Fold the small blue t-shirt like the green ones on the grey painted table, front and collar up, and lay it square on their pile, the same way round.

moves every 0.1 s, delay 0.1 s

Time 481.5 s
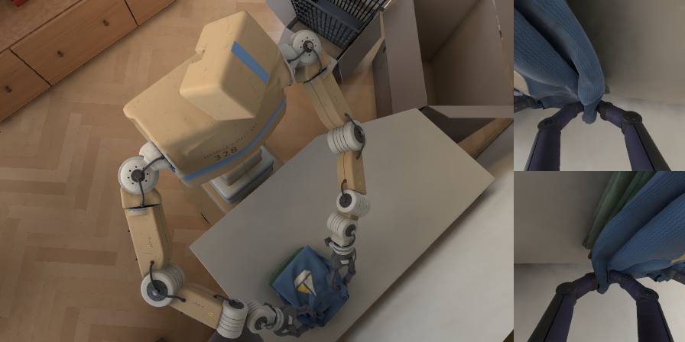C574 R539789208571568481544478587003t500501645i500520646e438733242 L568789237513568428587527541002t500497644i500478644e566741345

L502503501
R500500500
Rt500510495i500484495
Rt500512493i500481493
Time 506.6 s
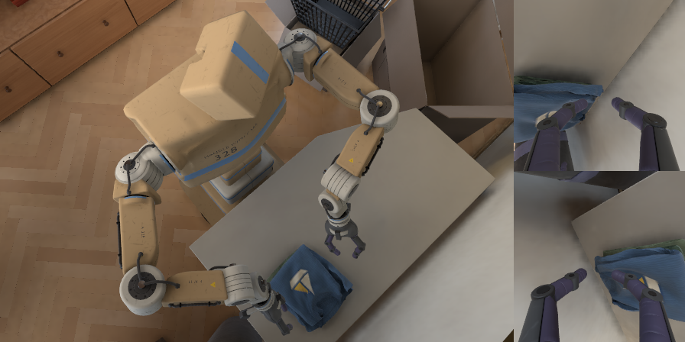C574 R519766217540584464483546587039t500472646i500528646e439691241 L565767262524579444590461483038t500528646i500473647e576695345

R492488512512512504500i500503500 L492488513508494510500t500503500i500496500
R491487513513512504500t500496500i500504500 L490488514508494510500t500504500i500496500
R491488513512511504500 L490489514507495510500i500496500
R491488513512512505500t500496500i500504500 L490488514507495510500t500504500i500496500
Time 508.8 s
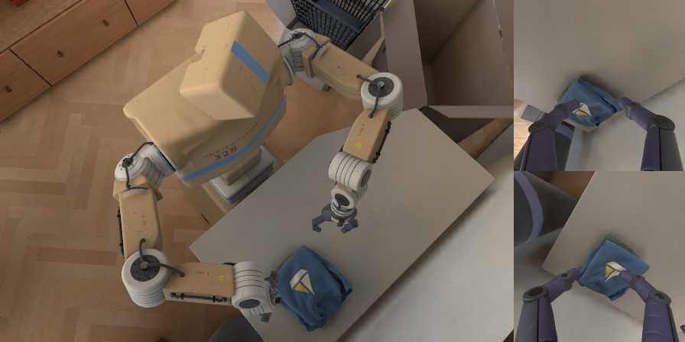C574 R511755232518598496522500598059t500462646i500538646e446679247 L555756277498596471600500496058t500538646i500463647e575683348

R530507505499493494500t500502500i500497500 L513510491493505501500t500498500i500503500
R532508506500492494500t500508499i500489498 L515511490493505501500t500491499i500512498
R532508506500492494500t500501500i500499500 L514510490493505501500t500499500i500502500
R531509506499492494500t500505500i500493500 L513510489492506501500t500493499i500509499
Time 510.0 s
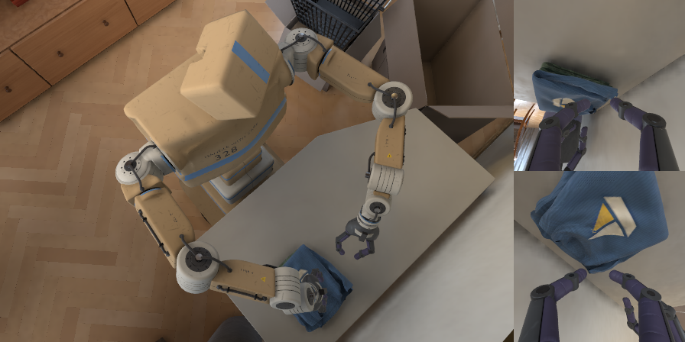C574 R550771236542590507484499599029t500475645i500520645e469697254 L571773259481580443595501469029t500524646i500479646e587705354

R520521503501493495500t500504499i500495499 L509516486491506503500t500494499i500508498
R514518503500494496500t500502500i500499500 L506512489492505502500t500499501i500497502
R507511503500495496500t500504499i500494498 L503507493494504501500t500497500i500504500
R501504502t500500501i500502501 L500503497t500500501i500496502
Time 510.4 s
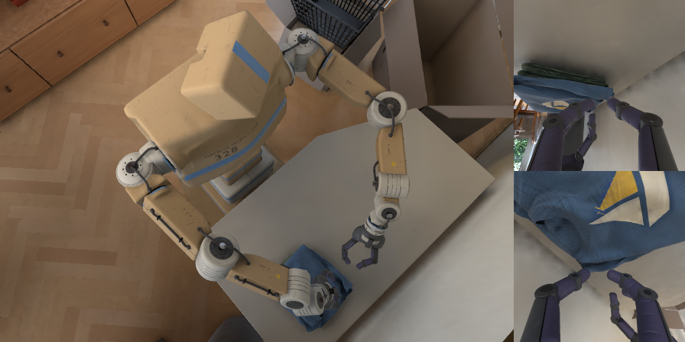C574 R558779237547587513474500597024t500478645i500519646e476706259 L575779253472572436592501461019t500519645i500484646e586713353

hold
hold
hold
Ri500501500
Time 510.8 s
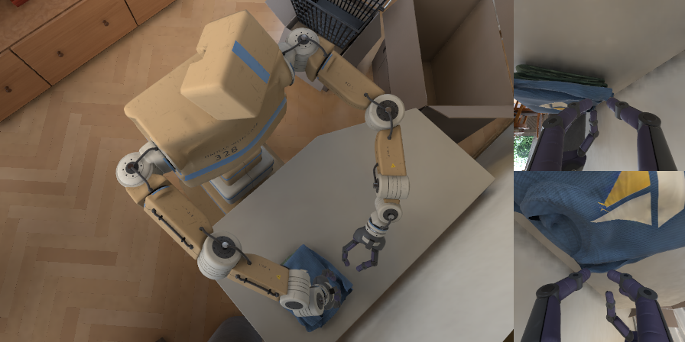C574 R559780237548587513473500596025t500478646i500520647e476706259 L575780253472571435592500460022t500519646i500481647e586713353

hold
R496499501 L498498501
R495499501
hold
hold
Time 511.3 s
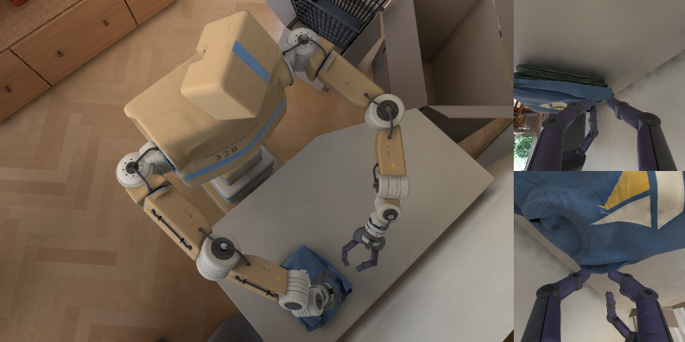C574 R558780237548587513473500596026t500478646i500521647e475706258 L574780252472571435592500460022t500519646i500481647e586713352

hold
R498500502
R498503503
R498506503
R498507504
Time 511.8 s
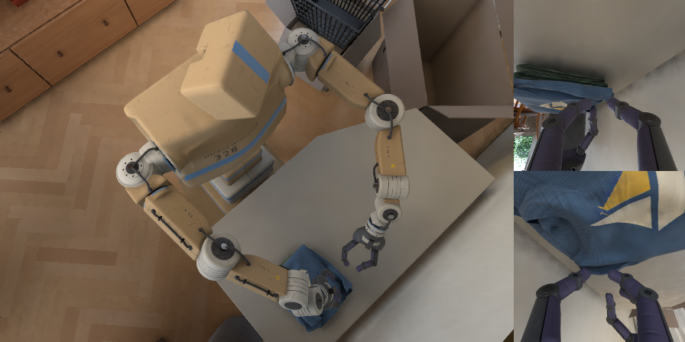C574 R558782237548587513473500596026t500478646i500521647e476707258 L574780252472571435592500460022t500519646i500481647e586713352

R499507504
R499508503500501500500
R498508502
R497507501
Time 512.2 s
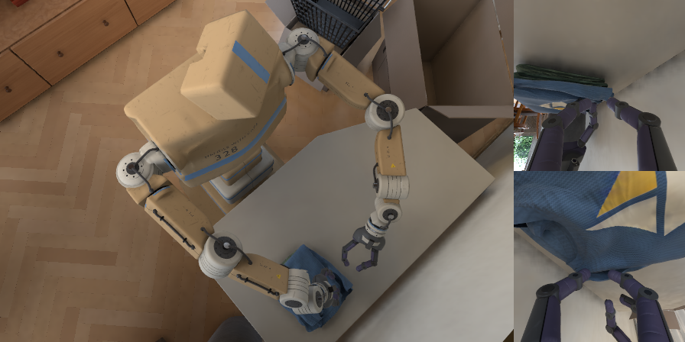C574 R559786238548587513474500597026t500478646i500521647e476710259 L574780252472571435592500460022t500519646i500481647e586713352

R497506502
R497504502
hold
hold
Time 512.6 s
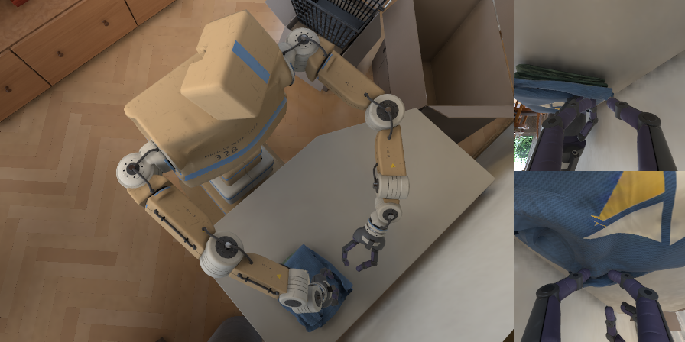C574 R559788238548587513474500597026t500478646i500521647e477711259 L574780252472571435592500460022t500519646i500481647e586713352

hold
hold
hold
R497500501
R497502501
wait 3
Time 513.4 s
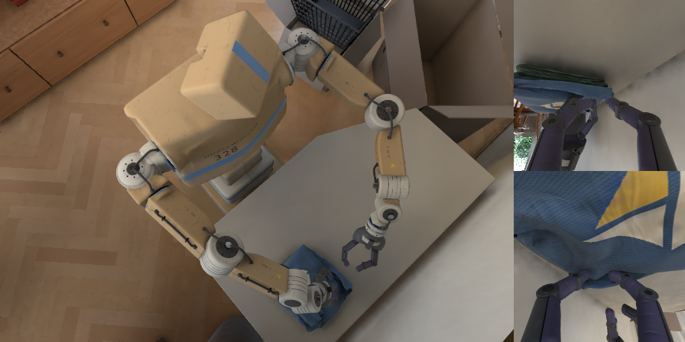C574 R559789238548587513474500597026t500478646i500521647e477712259 L574780252472571435592500460022t500519646i500481647e586713352

Rt500503499i500496499
Rt500508498i500490497 L499498501
Rt500512496i500483494
R498499502t500511496i500484494
Rt500511496i500484494
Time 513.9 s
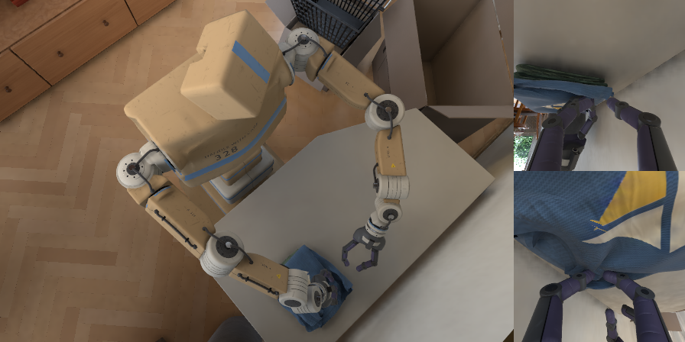C574 R559789238548587513474500597002t500489643i500508642e477712260 L575780252472571435592500460022t500519646i500481647e586713352

Rt500507498i500491497
Rt500504499i500495499
Rt500507498i500492497
Rt500506498i500492497
Rt500512495i500484493
Rt500517492i500478488
Ri500477487
Rt500517491
Rt500517491i500476487
hold
hold
Rt500518491
hold
Ri500476486
hold
Ri500475486
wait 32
R497497502
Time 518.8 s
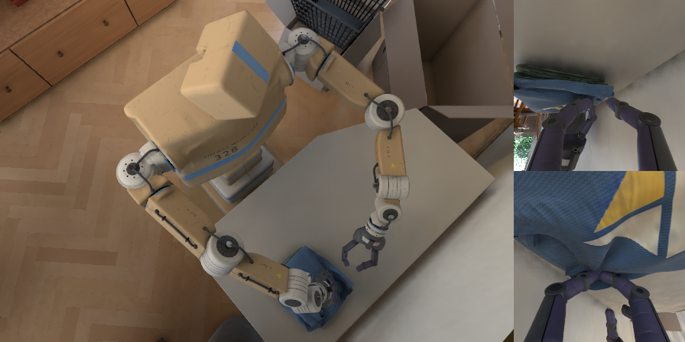C574 R559789238548587513474500597000t500491644i500507644e477712260 L575780252472571435592500460022t500519646i500481647e586713352

R497495502
R496492501500499500500
R496490501
R496489501500500499500
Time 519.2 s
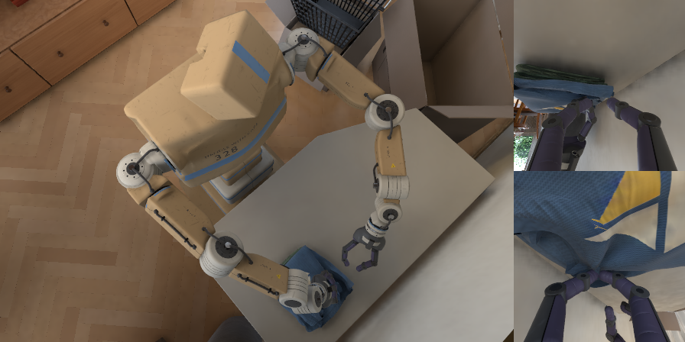C574 R559787238548587514473500596000t500491644i500507644e476710259 L575780252472571435592500460022t500519646i500481647e586713352

R495490500501500497500
R494491500501500496500
R494490500501500496500
R495491500501500497500
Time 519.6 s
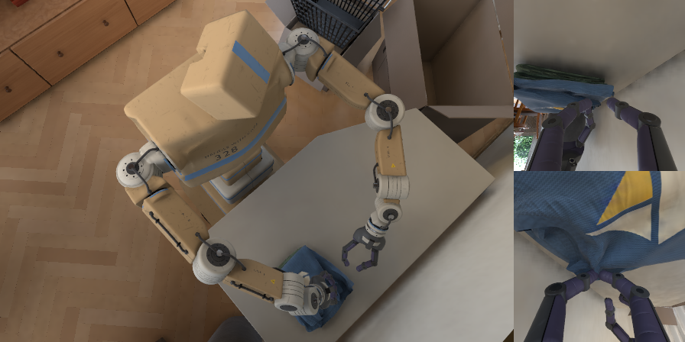C574 R557783237552584514473500596000t500491644i500507644e471708254 L575780252472571435592500460022t500519646i500481647e586713352

R496493500501500498500
hold
hold
hold
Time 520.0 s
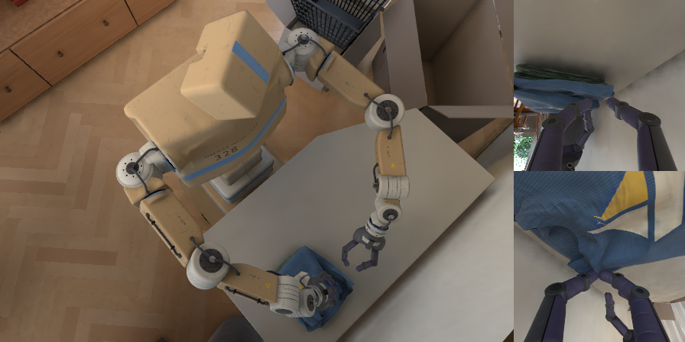C574 R557781237553583515473500596000t500491644i500507644e469707252 L575780252472571435592500460022t500519646i500481647e586713352

hold
R498499502500500499500
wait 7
R498497501 L498500501
R498496501501500499500 L498502500
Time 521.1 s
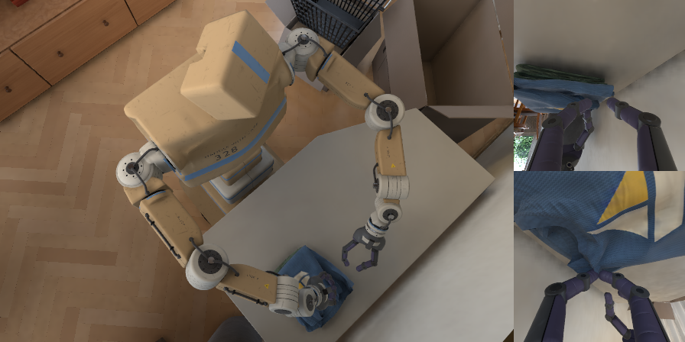C574 R557782237554583515473500596000t500491644i500507644e469707252 L575780252472571435592500460022t500519646i500481647e586713352

R497494500501500498500 L497504499
R496493499501500497500 L497505498
R495492498501500496500 L497506497
R495492499501500496500 L497506497
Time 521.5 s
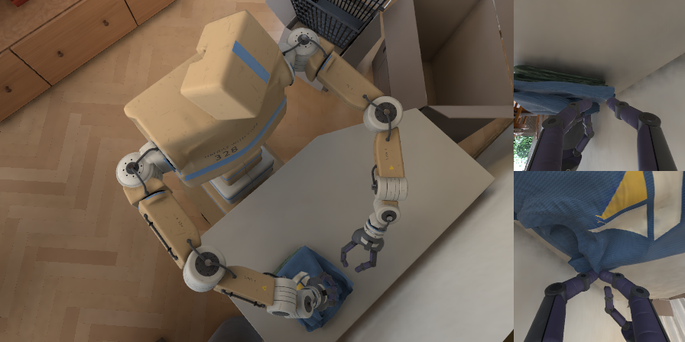C574 R557780237556581516473500596000t500491644i500507644e467707250 L574782251472571435592500460022t500519646i500481647e584714351

R495492499501500496500 L497506498
R496492499501500497500 L497505498
R497493500501500498500 L498504498
R498495501501500498500 L498503499
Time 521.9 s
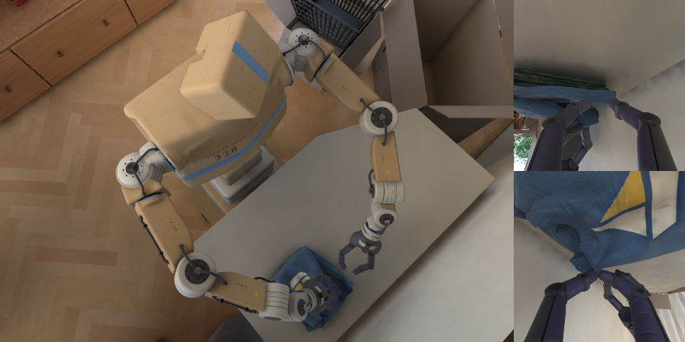C574 R555777235561578517473500596000t500491644i500507644e461706247 L573785250471571435592500460022t500519646i500481647e582717349

R498497501
hold
hold
hold
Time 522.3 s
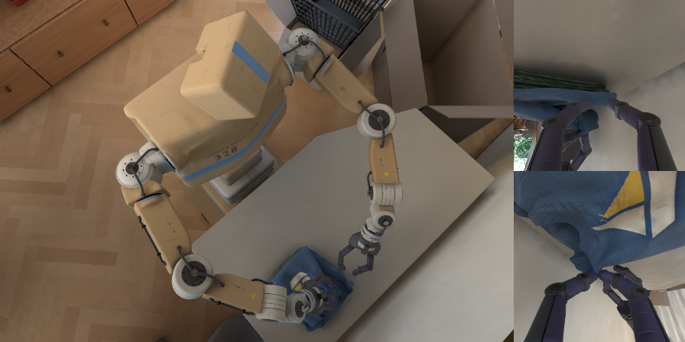C574 R555776235562577517473500596000t500491644i500507644e461707246 L573786249472571435592500460022t500519646i500481647e581718348

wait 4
L498500501
L497501500
L495502499
L494502499499500499500
L493502498
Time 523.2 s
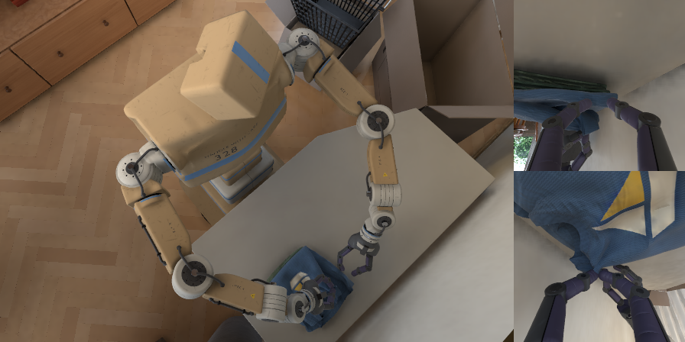C574 R555776235562577517473500596000t500491644i500507644e461707246 L572787248472571435592500460022t500519646i500481647e580719348

L494502497
L494501496
L493500495
L494499495500500500500
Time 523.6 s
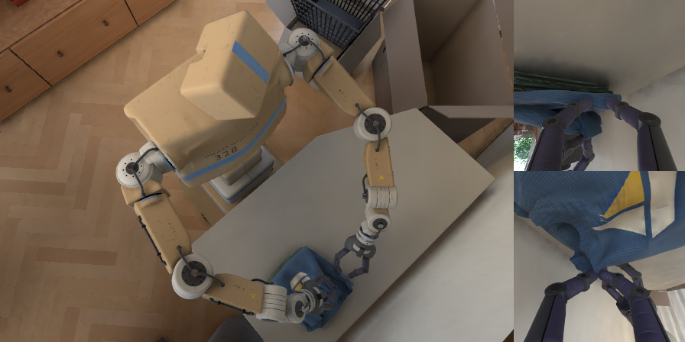C574 R555776235562577517473500596000t500491644i500507644e461707246 L569789246472570435592499460022t500519646i500481647e578720345

L494500495
L494500496
L494499496
L495499495
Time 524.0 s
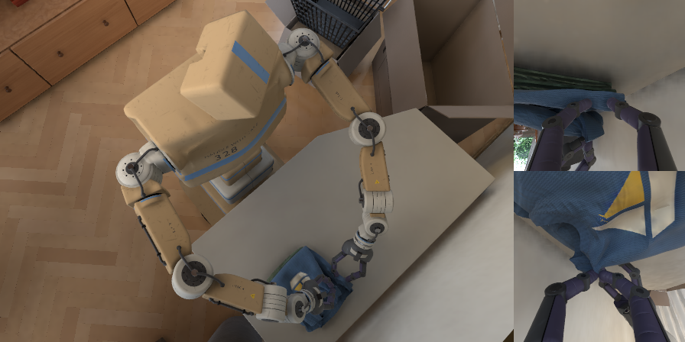C574 R555776235562577517473500596000t500491644i500507644e461707246 L567789244472570435592500460022t500519646i500481647e574720343

L494499495
L495499497
L496499499
hold
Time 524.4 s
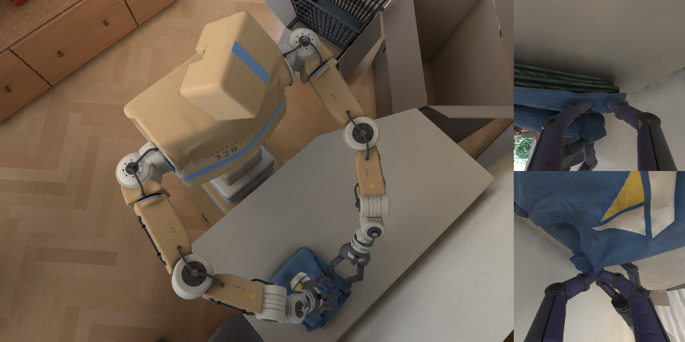C574 R555776235562577517473500596000t500491644i500507644e461707246 L565789241472571435592500460022t500519646i500481647e570721340

L498498502
hold
hold
hold
hold
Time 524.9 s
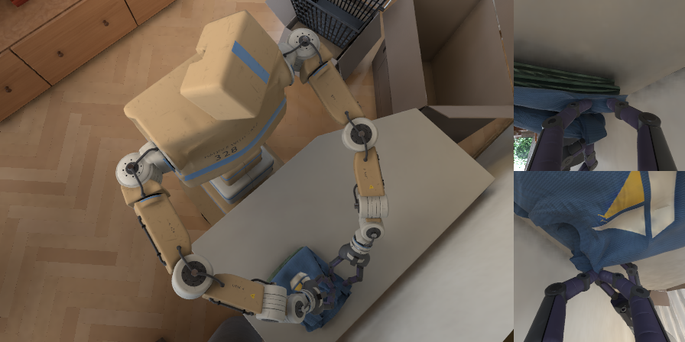C574 R555776235562577517473500596000t500491644i500507644e461707246 L565789241472570435592500460022t500519646i500481647e570721340

hold
L499498504
hold
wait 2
L498499501
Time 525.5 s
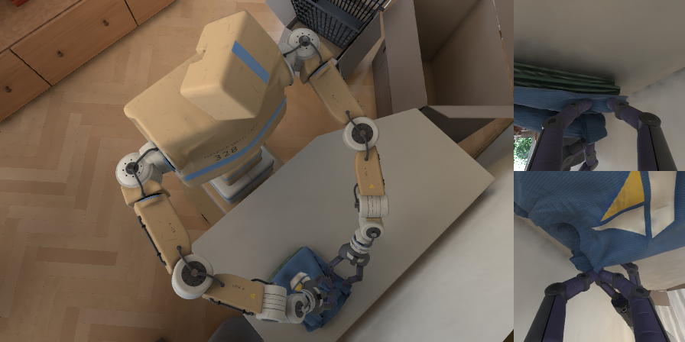C574 R555776235562577517473500596000t500491644i500507644e461707246 L565789241472570435592500460022t500519646i500481647e571721340

L497499500
L496498498
L495498497
L495499497
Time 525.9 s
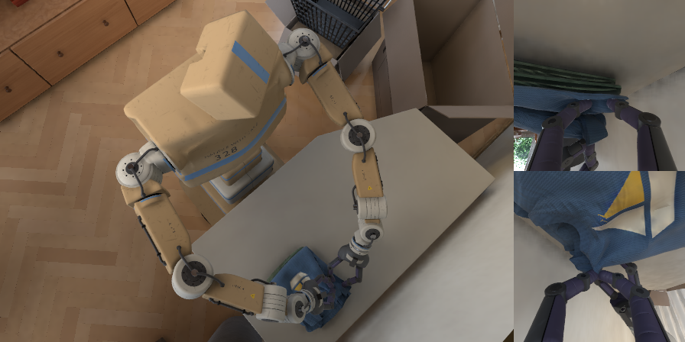C574 R555776235562577517473500596000t500491644i500507644e461707246 L564789239472570435592500460022t500519646i500481647e567722338

L495499497
L495498499
L496498500500500500500
hold
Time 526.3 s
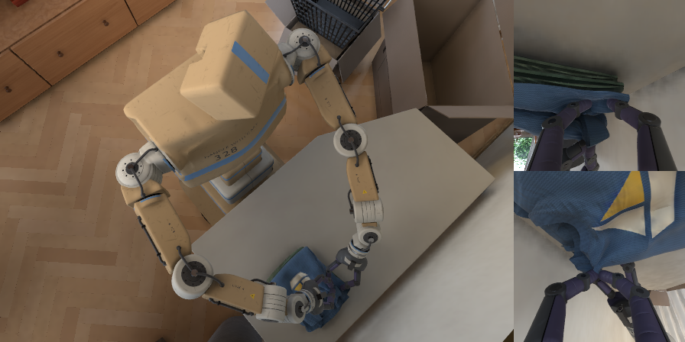C574 R555776235562577517473500596000t500491644i500507644e461707246 L562790237471571435592500460022t500519646i500481647e563723336

hold
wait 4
L499498505i500500499
hold
hold
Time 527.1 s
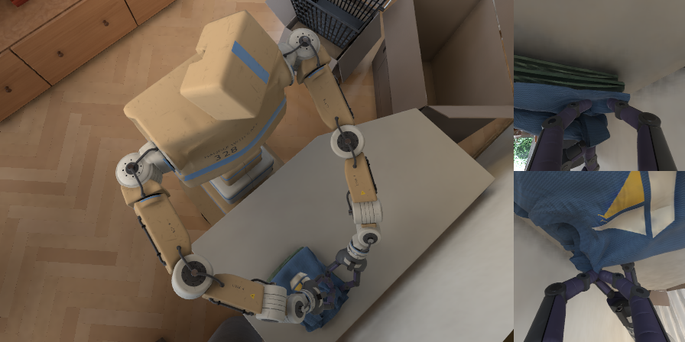C574 R555776235562577517473500596000t500491644i500507644e461707246 L562790237472571435592500460022t500519646i500481646e563723336

hold
Li500500501
R499498502
R500498503
R502499504
R504499505
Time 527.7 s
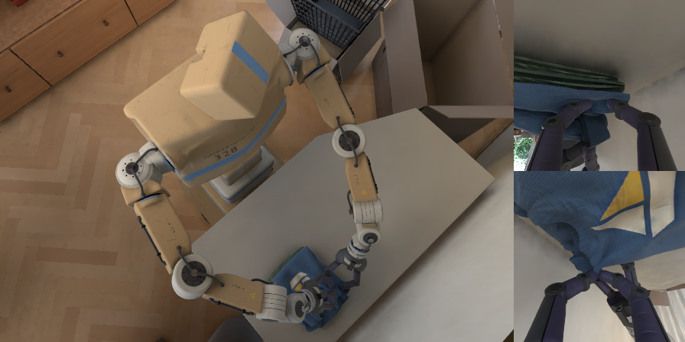C574 R555776236562577517473500596000t500491644i500507644e461707246 L562790238472571435592500460022t500519646i500481647e563723336

R505500506499500500500
R505501506
R505502506499500501500
R504503505499500503500
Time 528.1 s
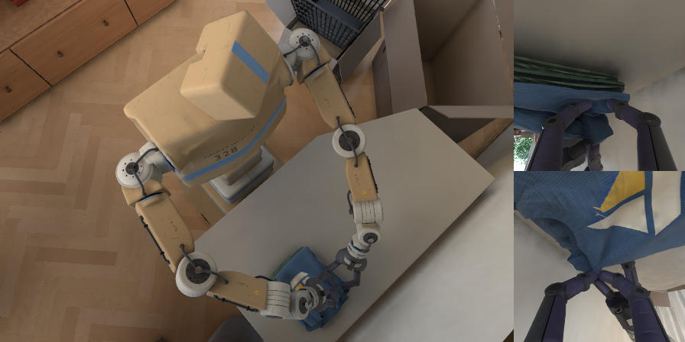C574 R558777237561577517473500596000t500491644i500507644e464707248 L563790238472571435592500460022t500519646i500481647e563723336

R503504504499500503500
R502503503499501502500
R501503502499501502500
hold
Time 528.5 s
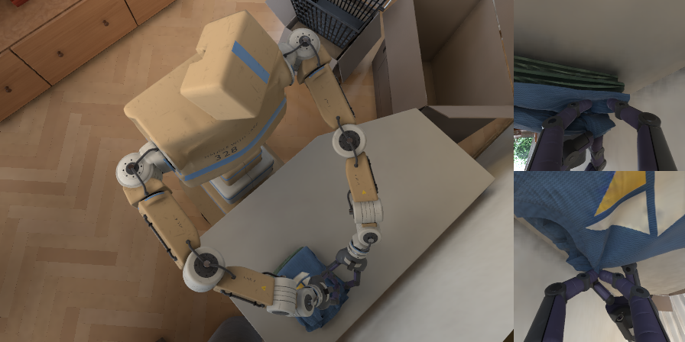C574 R559779238558580516474500597000t500491644i500507644e468708251 L563790238472571435592500460022t500519646i500481647e563723336

Li500499500
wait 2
R498498502 L499495504
R498497502 L500493505
R498497501500499499500 L502492508
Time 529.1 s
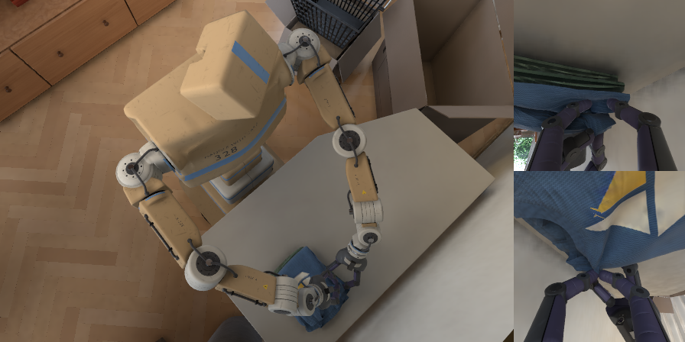C574 R559779238558580515474500597000t500491644i500507644e468708251 L563789238472571435592500460022t500519646i500481647e564722337

L503493510501500501500i500501500
R499500502 L505494511
R500500503 L505494512500500500500
R500500503 L505494512
